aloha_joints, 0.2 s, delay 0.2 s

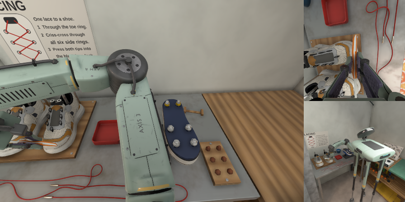R joints -12 114 -81 109 100 -102 28, 449 415 134, 33 -3 -94, -94 -7 -33, 11. Torso joints 599. Base. Head 6 40. Camera 240 10 519, 76 8 -64, 10 -99 0
[-0.207, 1.990, -1.410, 1.907, 1.747, -1.776, 0.486, 0.09, 0.599, 0.000, 0.000, 0.000, 0.100, 0.699]

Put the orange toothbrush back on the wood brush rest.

[0.084, 1.984, -1.304, 1.923, 1.811, -1.754, 0.698, 0.00, 0.599, 0.000, 0.000, 0.000, 0.100, 0.696]
